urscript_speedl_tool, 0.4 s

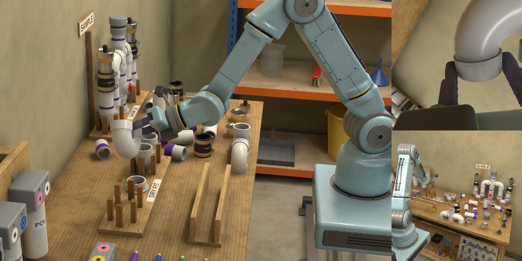R -125 691 1459, -91 41 -1, -26 -60 -76, 50. Base. Camera 903, 1 42 91, 100 -3 0

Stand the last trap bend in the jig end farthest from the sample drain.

speedl(in_tool([0.013, -0.015, 0.023, 0.06, -0.21, -0.69]), a=5)
rq_move(130)
set_base([0.000, 0.000, 0.000])
